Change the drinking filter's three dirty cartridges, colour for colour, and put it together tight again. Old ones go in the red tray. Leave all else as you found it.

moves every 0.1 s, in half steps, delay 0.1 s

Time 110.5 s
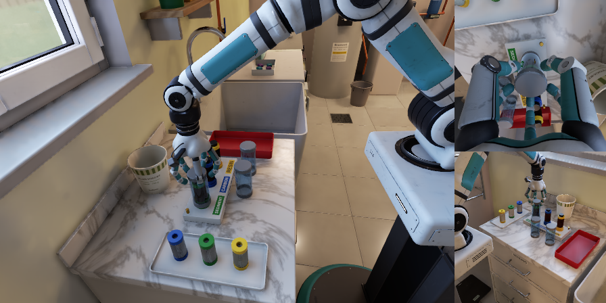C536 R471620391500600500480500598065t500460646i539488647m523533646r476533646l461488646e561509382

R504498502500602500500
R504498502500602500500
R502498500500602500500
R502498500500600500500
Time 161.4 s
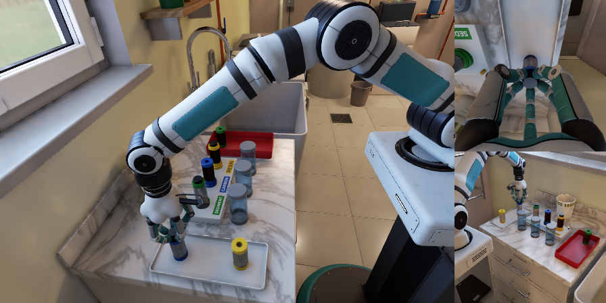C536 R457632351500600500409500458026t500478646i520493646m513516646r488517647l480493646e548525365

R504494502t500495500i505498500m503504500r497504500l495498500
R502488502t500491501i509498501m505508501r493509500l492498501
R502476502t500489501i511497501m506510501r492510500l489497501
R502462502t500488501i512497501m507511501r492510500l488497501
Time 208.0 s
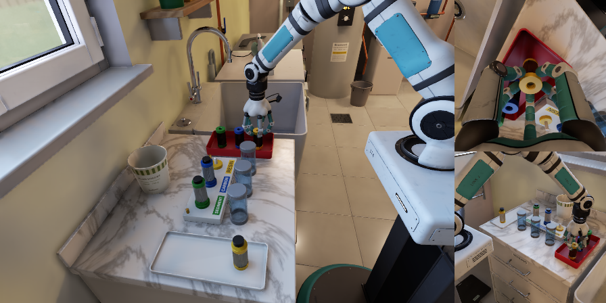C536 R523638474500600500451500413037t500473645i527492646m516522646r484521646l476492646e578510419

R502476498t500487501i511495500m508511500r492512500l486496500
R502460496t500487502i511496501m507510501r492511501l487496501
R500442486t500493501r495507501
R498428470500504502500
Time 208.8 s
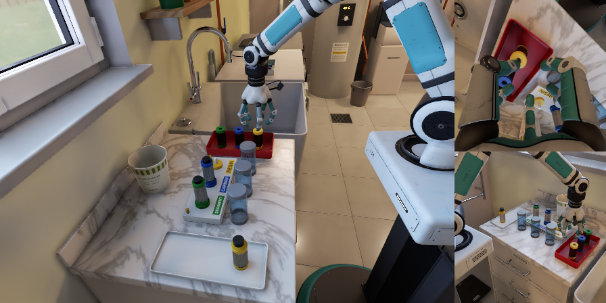C536 R521620463500600501446500416066t500459647i539487647m524533647r476533647l461488647e584500407

R485494398498514500500
R485494398498514500500
R485494396500514500500
R485494396500514500500
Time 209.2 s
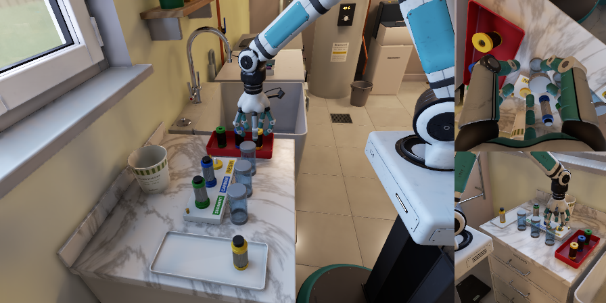C536 R517618441500600500438500422066t500459647i539487647m524533647r476533647l461488647e587496397

R485494396498514500500
R485494398498514500500
R485494398498514500500
R485494398498514502500
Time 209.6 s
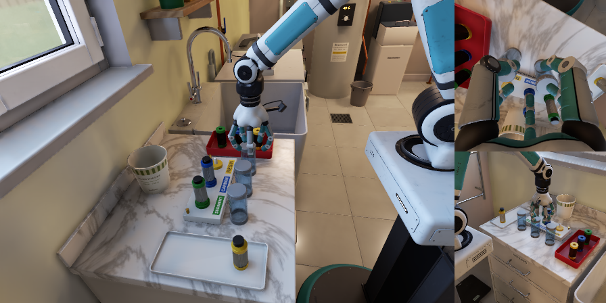C536 R513618418501600501430501429066t500459647i539487647m524533647r476533647l461488647e588493389

R485494398498514502500
R485494398498514500500
R483494398498514500500
R483494398498514500500
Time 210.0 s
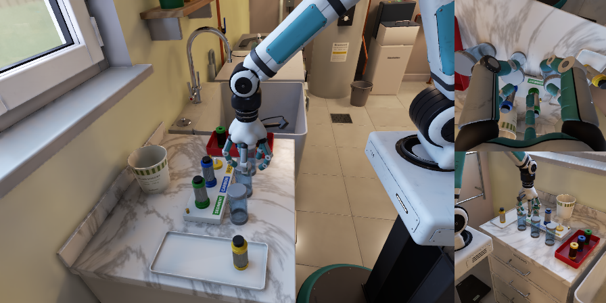C536 R508616392500600501421500438066t500459647i539487647m524533647r476533647l461488647e588492380

R485494398498514500500
R487494398498514500500
R485494398498514500500
R485494400500514500500
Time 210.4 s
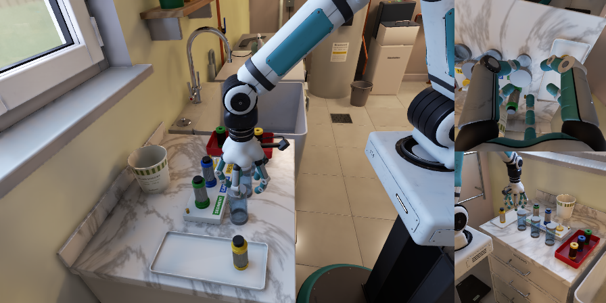C536 R504616371500600500416500446066t500459647i539487647m524533647r476533647l461488647e587493375

R485498408500514502500
R489504418498512502500
R492518434498508500500
R494536448498506500500
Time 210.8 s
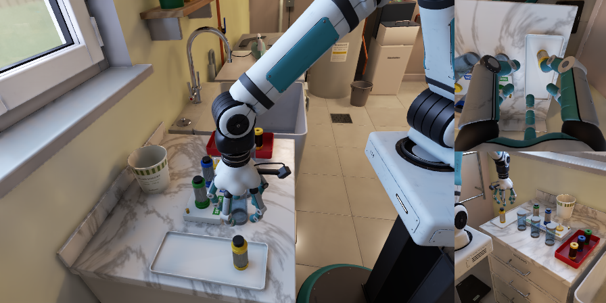C536 R501616350500600501411500455066t500459647i539487647m524533647r476533647l461488647e583495368

R496542468498504500500
R498534486
R502518498498502502500
hold
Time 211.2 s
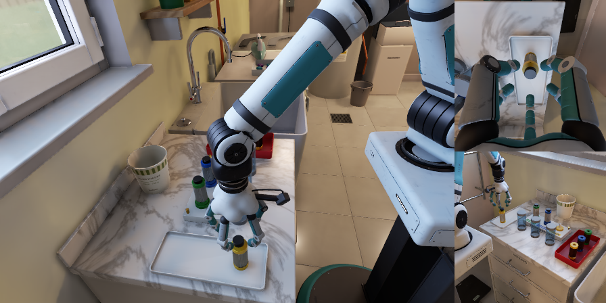C536 R499625342500600500409501458066t500459647i539487647m524533647r476533647l461488647e576499364

hold
R502498502
hold
hold
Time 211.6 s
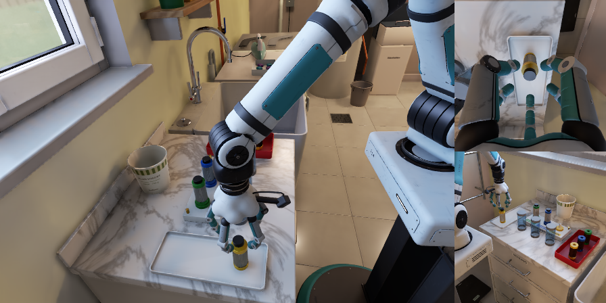C536 R499625342500600500409500459066t500459647i539487647m524533647r476533647l461488647e576499364

R502500504
hold
hold
hold
R502512502t500504500i497501500m498497500r502497500l503501500
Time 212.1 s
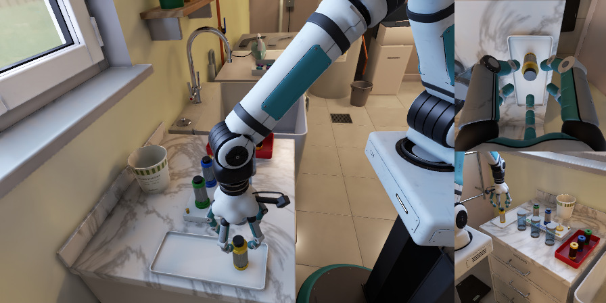C536 R499625342500600500409500459066t500459647i539487647m524533647r476533647l461488647e576499364

R502528502t500505500i495501500m497496500r503496500l505501500
R502544502t500505500m497496500
R502550504t500505500i495502500m497496500r503496500l505501500
R502542504t500505500i495502500m497496500r503496500l505502500
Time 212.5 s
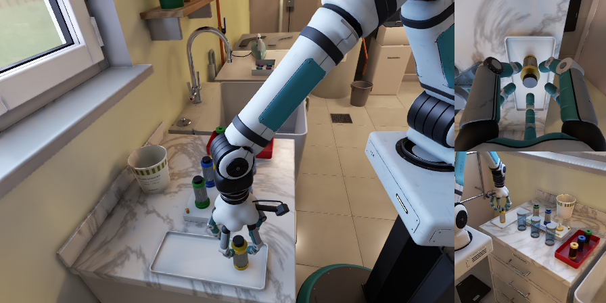C536 R499633342500600500409500459057t500464647i535488647m522529647r478530647l465488647e573501363

R502526502500500500500t500505500i495502500m497496500r503496500l505502500
R504512502t500505500i495502500m497496500r503496500l505502500
Rt500505500i495502500m497496500r503496500l505502500
Rt500505500i495502500m497496500r503496500l505502500
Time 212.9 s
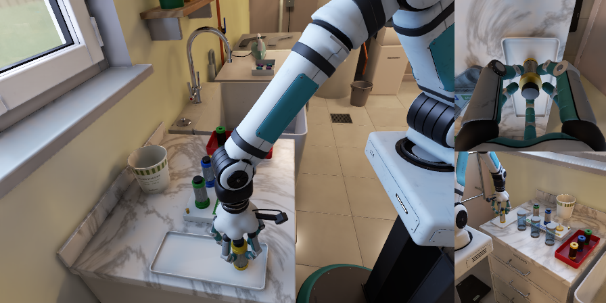C536 R499638342500600500409500459045t500470647i529491647m518525647r482525647l471491647e569504362

Rt500505500i495501500m497496500r503496500l505502500
Rt500505500i495501500m497496500r503496500l505501500
Rt500501500i499500500m498498500r501498500l505501500
Rt500502499i497501499m498498499r501498499l502500499
Rt500514493i481506490m488484490r512484490l518506490
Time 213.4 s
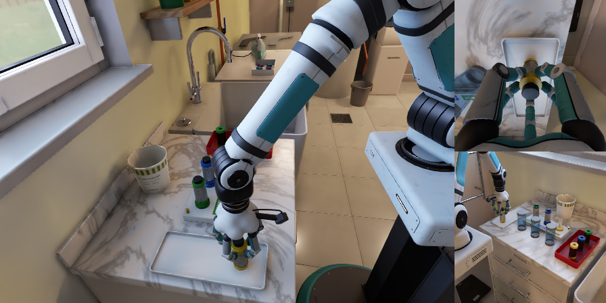C536 R499638342500600500409500459037t500474648i526492647m516522648r484522647l476492647e569504362

Rt500526485i466511477m479471477r521472478l532511477
Rt500533477i458513465m474464465r526465466l541514466
Rt500532478i458513466m474465466r525466467l539513468
Rt500531479r525467468
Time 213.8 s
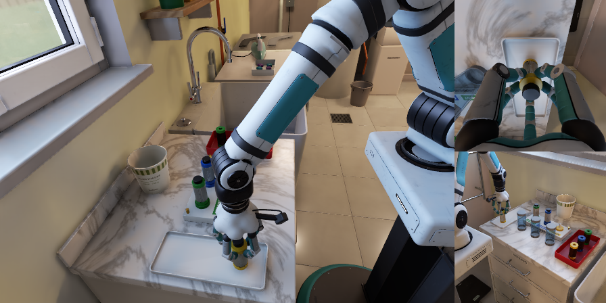C536 R499638342500600500409500459033t500477646i524493646m515520646r485520646l478493645e569504362

R502494502i459512467l538512469
R502482502i459511467
R502466502
R502440506
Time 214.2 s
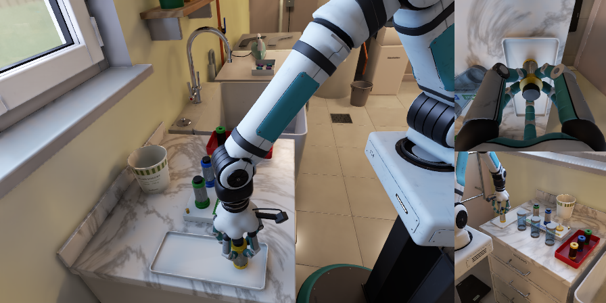C536 R499637342500600500409500459033t500477646i524494646m515520646r485520646l478493645e570503362

R500416512
R496404526
R494402542
R490410558
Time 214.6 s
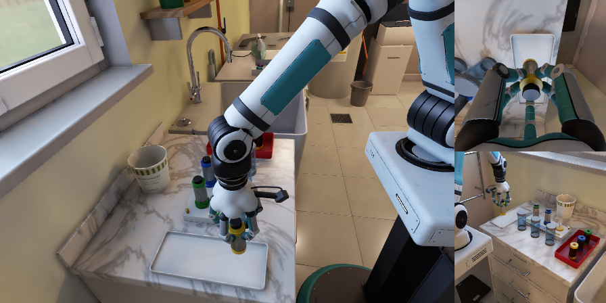C536 R499620345500600500409500459033t500477646i524494646m515520646r485520646l478493645e578497366

R489420570
R485434582
R483448592t500530480i458511467m474465466r526468468
R483466598
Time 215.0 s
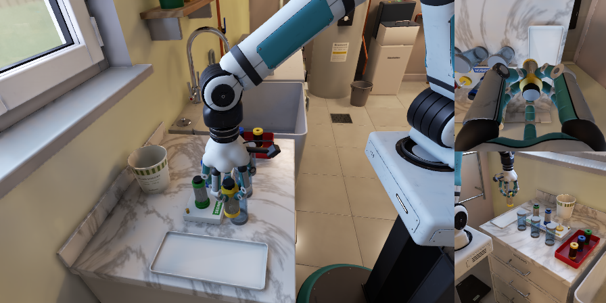C536 R496603360500600500409500459033t500477646i524494646m515520646r485520646l478493645e586493372

R481480602
R481492606
R481498606
R483500606
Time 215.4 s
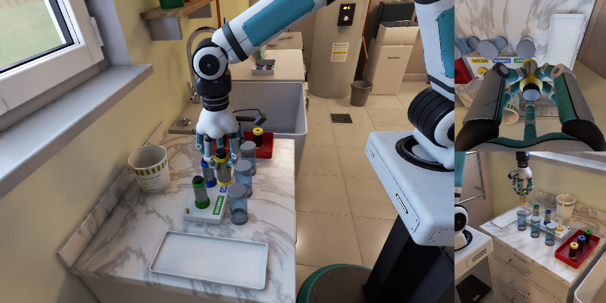C536 R491598382500600500409500459033t500477646i524493646m515520646r485520646l478493645e584494378

R483502606
R481502606
R481500604
R481500604
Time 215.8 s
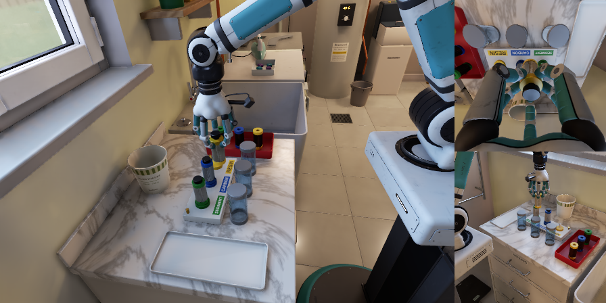C536 R487599405500600499409500459033t500477646i524493646m515520646r485520646l478493645e579497386

R483502602
R483514594
R485530582
R490550564
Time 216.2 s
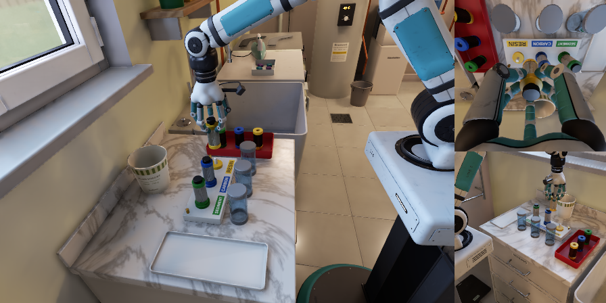C536 R482600428500600500409500459033t500477646i524493646m515520646r485520646l478493645e572503394

R494564546
R498558524i458510467m473465465r527468468l538512470
R500542508
R502520500
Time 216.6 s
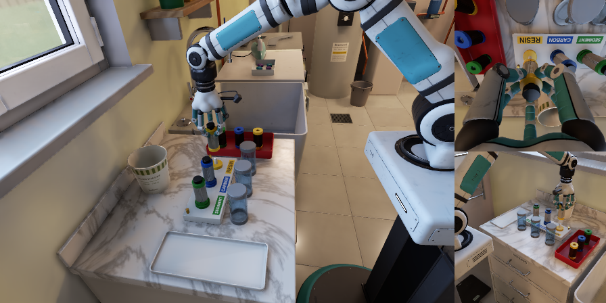C536 R480614439500600500409500459033t500477646i524493646m516520646r486520646l478493645e565510401

hold
hold
hold
hold
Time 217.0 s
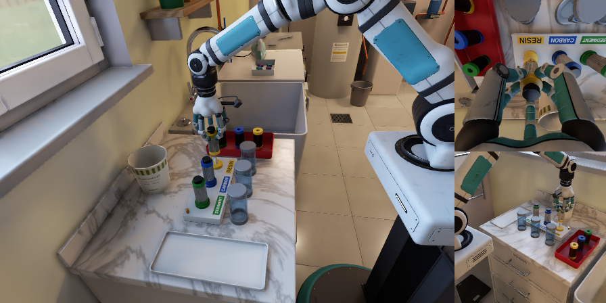C536 R480616439500600500409500459033t500477646i524493646m516520646r486520646l478494645e565510401

hold
hold
R504496498
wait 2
R502498500
hold
R502506500
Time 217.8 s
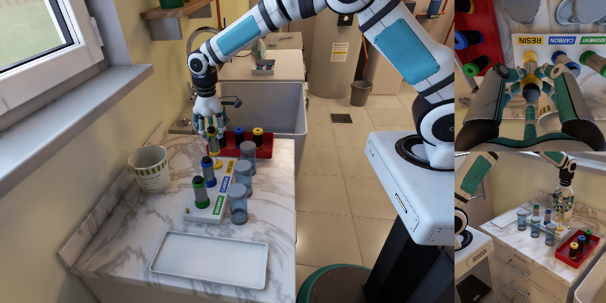C536 R480616438500600500409500459033t500477646i524493646m516520646r486520646l478494645e565510401

R502522500
R502530500
R502526500
R502522500
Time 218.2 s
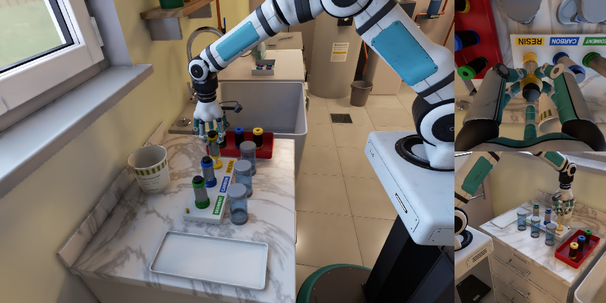C536 R480622438500600500409500459033t500477646i524493646m516520646r486520646l478494645e563512402

R504522500
R504522500
R502526500t501530480i458511466m472466464l538511470
R502530500
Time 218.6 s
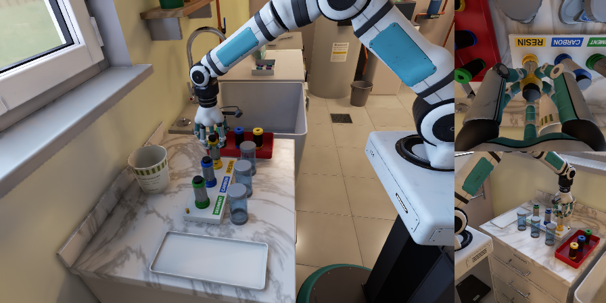C536 R480625438500600500409500459033t500477646i524493646m516520646r486520646l478494645e562513402

R502532500
R504530500
R504528498
R504530498t500531479i459513467m474466467r524466468l539512468
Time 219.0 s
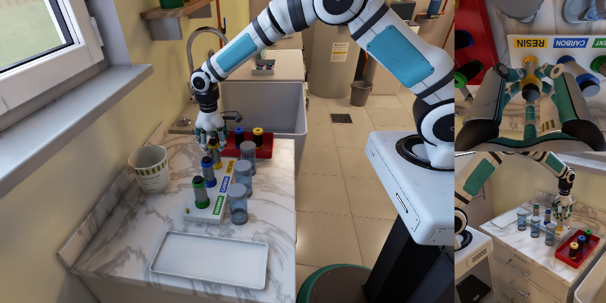C536 R480629439500600500409500459033t500477646i524493646m515520646r486520645l478493645e560515403

R504530498
hold
hold
R502518498t500517491i477507487m485480487r514481487l522507487
R502506498t500499500i499500500m500499500r500499500l501500500
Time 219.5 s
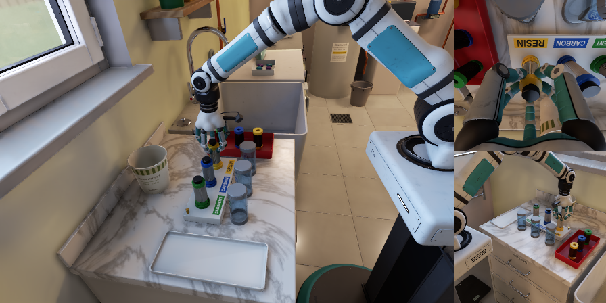C536 R480629439499600500409500458033t500477646i524493645m515520646r485519645l478493645e560515403

R502504498i500500501m500500501r500500501l500500501
R504504498i500501500m500501500r500501500l500500499
Rt500501499i500501499l500501499
R504500498t500500499i500500499m500500499r500501499l500500499
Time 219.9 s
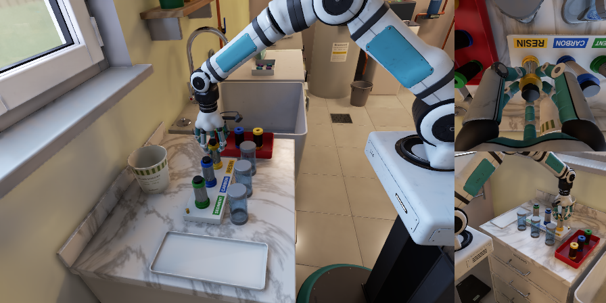C536 R480629439500600500409500459037t500474646i526493647m517522647r484521646l476492646e561515403

R504496498t500496499i503499499m502503499r498503499l496499499
R502492498t500494500i504498500m503504500r497505500l494498500
R502482500l494498501
R504472500t500497501i502498501m501502501r499502501l497499501
R504468500
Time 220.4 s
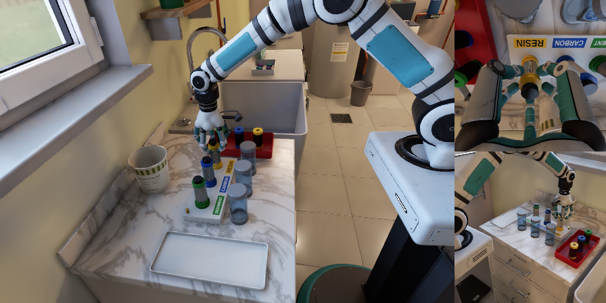C536 R480628438500600500409500459047t500469646i530491646m519525646r481525646l471491646e561514402

R502470500t500500501
R502480500
hold
hold
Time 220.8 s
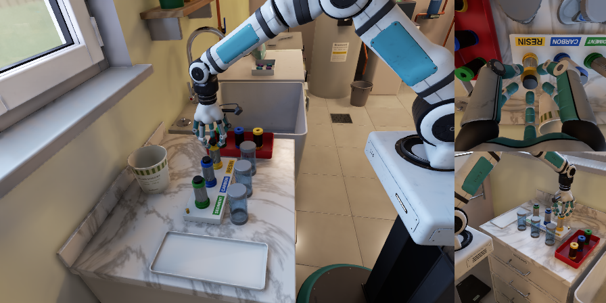C536 R480622438500600500409500459048t500468647i530490647m519526647r481525646l470490646e563512402

hold
R502500500t500504500i496501500m498497500r502498500l502500500
R502502500t500507500i493502500m495494500r504495500l506502500
Rt500510500i490503500m494492500r506492500l509503501
Rt500511500i489504500m493491500r507491500l510503501
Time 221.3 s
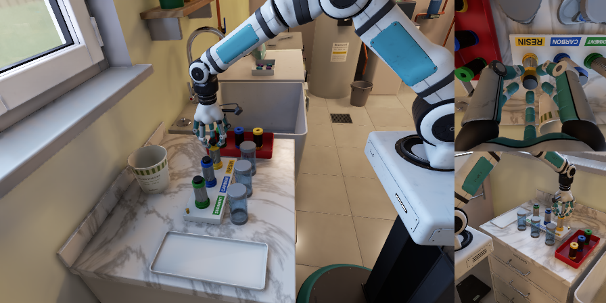C536 R480622438500600500409500459042t500472647i528491647m517524647r482524647l472491646e563512402

Ri489504500m493491500r507491500l511503500
R502496500t500506500i494502500m496495500r503496500l506502500
R502494500t500502499i498501499m498498499r502498499l502501499
R502494500t500508495i490503493m493491493r507491493l510504494
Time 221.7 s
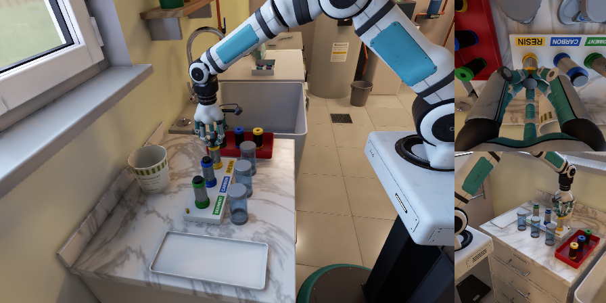C536 R480622438500600500409500459025t500480648i519494648m512516649r487517648l480493648e563512402

R502492500t500514492i481506488m488484488r512483488l519506488
Rt500517490i477507485m485480484r515479484l523508485
R504504500r515480485
R504516500
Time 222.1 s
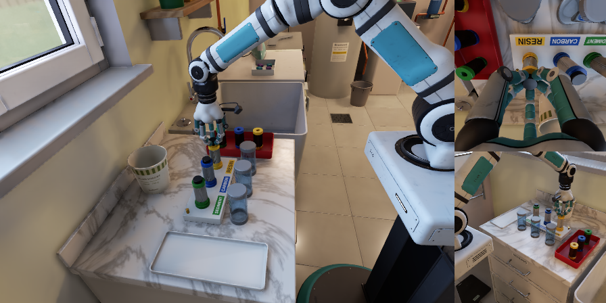C536 R480621438500600500409500459023t500482646i517494646m511515647r488516647l481494647e563512402

R502518500
R502514500
R502508500
hold
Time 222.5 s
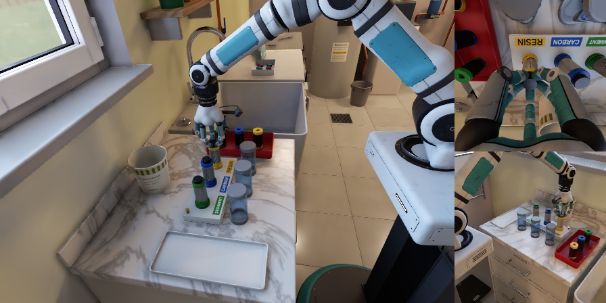C536 R480624438500600500409500459022t500482646i517494646m511515646r488516646l482494646e562513402

hold
R502504500t500508496i489504494m492490494r508490494l512504494
R502502500t500501500i499500500m499500500r500500501l501500500
Rt500499500i501500500m500501500r500501500l499500500
R504502500m500501500r499501500
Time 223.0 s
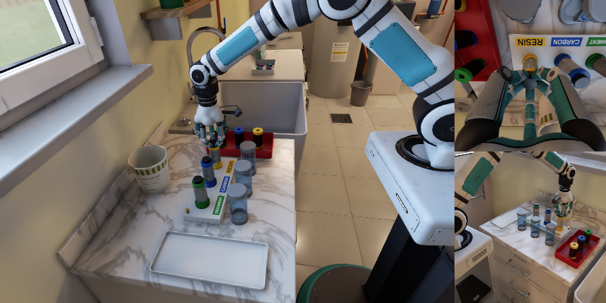C536 R480624438500600500409500459024t500480647i518494647m512516647r488517647l481493647e562513402

Rt500500499i500500499m500500499l499500499
Rt500499500i501500500m501501500r499501500
R502498500t500496500i504499500m503503500r498503500l496499500
R502492500t500495499i505498500m503504500r498504499l496499500
R502474500t500497499r499502499l497499500
R504460500t500499500i502499500l499500500
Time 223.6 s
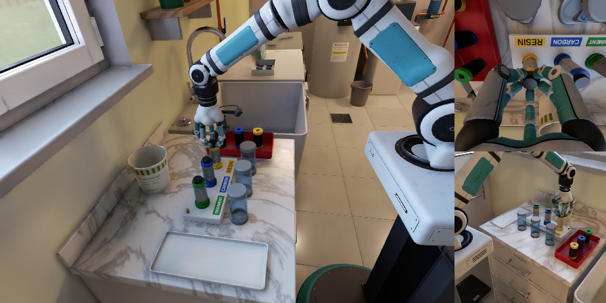C536 R480623438500600500409500459033t500476646i522493646m515519646r485520646l477492646e563512402

R504470500m500501500
hold
hold
hold
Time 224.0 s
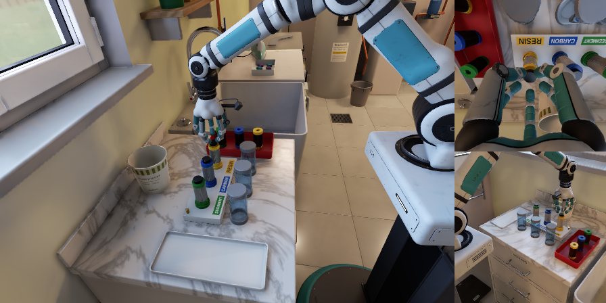C536 R480618438500600500409500459034t500475646i523492646m515520646r485521646l476492646e564511401

Rt500501500i499501500m499499500l501500500
R504500500t500505500i496502500m497496500r502497500l504501500
hold
R502500500t500505500i496501500m497496500l504502500
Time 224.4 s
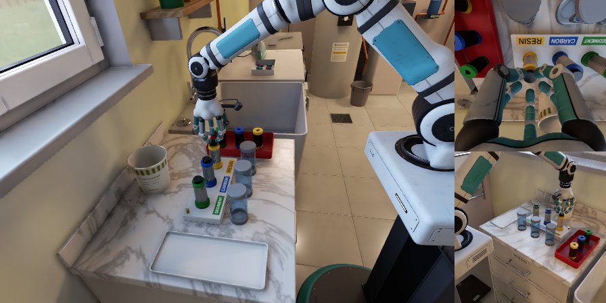C536 R480618438500600500409500459030t500478647i522493646m514519646r486520646l478493647e564511401

Rt500505500i496501500m497496500r502497500l505502500
R502500500t500505500i496501500m497496500r502497500
R502500500t500505500i496502500m497496500l505501500
Rt500505500i495502500m497496500r502497500l505501500
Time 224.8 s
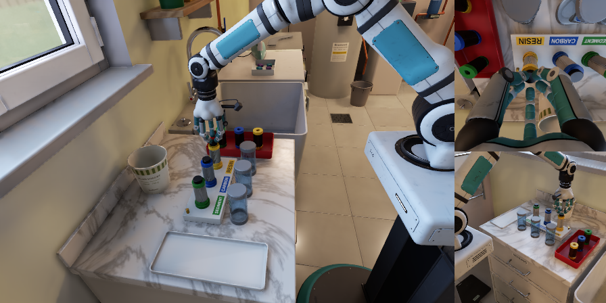C536 R480619438500600500409500459020t500484647i517494647m510514647r488516646l483495647e564511401

R502500500t500505500i495502500m497496500r502497500l505501500
Rt500505500i495501500m497496500r502497501l505502500
R502500500t500505500i495501500m497496500r503497500l505502500
R502500500t500505500i494502500m497495500r503496500l506502500
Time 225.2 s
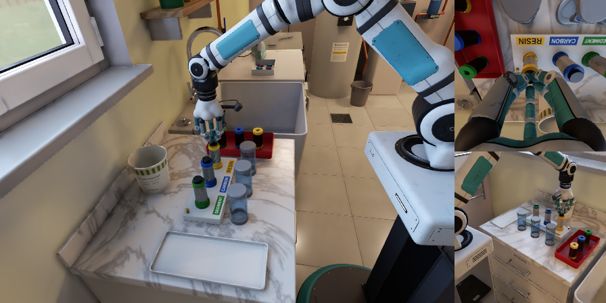C536 R480619438500600500409500459010t500490647i513496647m507510647r490513647l487496647e564511401

R502506500t500506499i494502499m496495500r503495500l507502499
R502512500i491502501m495493501r503496500l509502501
R504516500r504495499
R504520500i492502499r505493499
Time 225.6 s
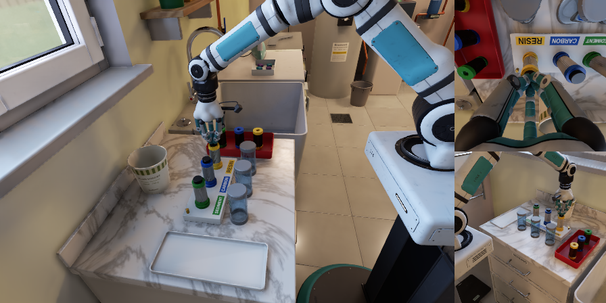C536 R480620438500600500409500459006t500491649i510497651m505508651r492511648l490498651e563511401

R504530500r506492501
R504536500i494502497m497493497r506491499l507501497
Rt500508495i490504495m494491495r506492492l510503495
Rt500508495i491504495r506492491
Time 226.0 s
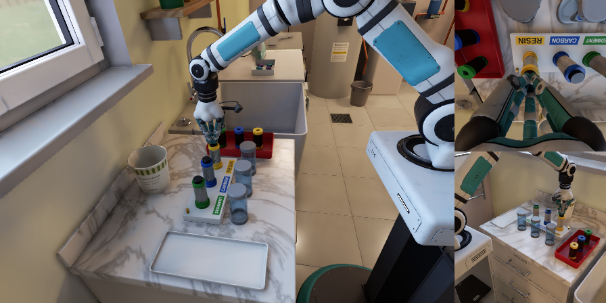C536 R480620438499600500409499459005t500490649i508497651m504508651r492510653l491498651e563512402

Rt500508496i491504496
Ri491505495m494490494r506492492l510503495
Rt500507496
R504524502m493490494l509504495
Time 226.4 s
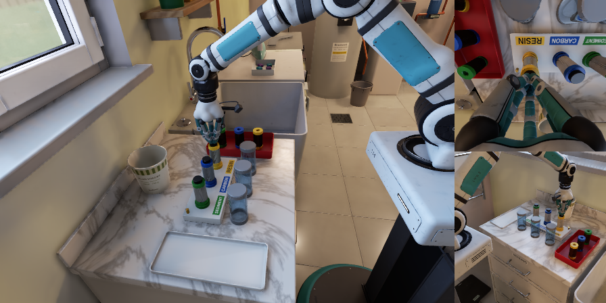C536 R480620438499600500409500459005t500491649i508498651m503508651r491511649l492499651e563512402

R502510502i492505496
R502500500t500506496m493490494r506491495
R502494500i492505496l509504496
R504492500
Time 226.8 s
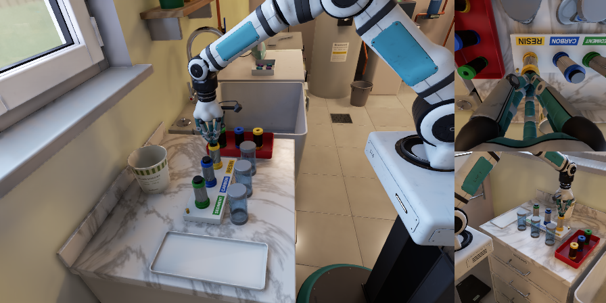C536 R480620438500600500409500459005t500491648i509498651m502508650r490511649l492499651e563512402

Rm493491494
hold
Rm493491494r506492494
R502496500t500505497i493505496r505492495l508504496
R508482500t500494499i504501500m499500500r499501498l497501500
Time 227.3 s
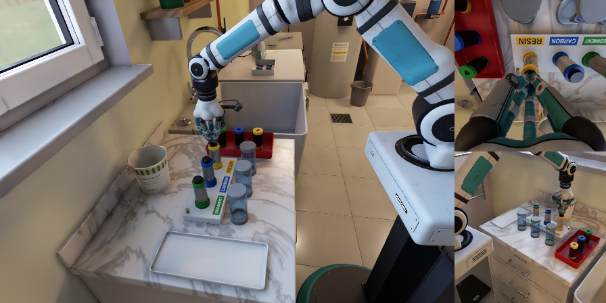C536 R480619438500600500409500459005t500491648i509498651m502507650r490511649l492499651e564511401

R516468500500502500500t500472501i525494501m512518502r487516500l475494502
R534466498500506500500t500463499i537490497m519528498r480526498l463490498
R550474496500510500500t500467498i535489496m521528496r482525498l464489496
R566494496500514500500i523492495m516520495r489517498l475491494
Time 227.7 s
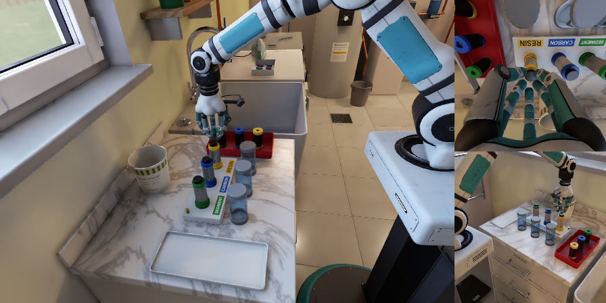C536 R484614438500600500408500460038t500468648i526495652m508518651r481522648l478496653e568507400

R576512495500516500500i510495497m510511497r496508499
R586522493500518500500t500499500m506505499l495497498
R588524493500520500500
R570520495500516498500i500499500m502501500r501500500l500499500
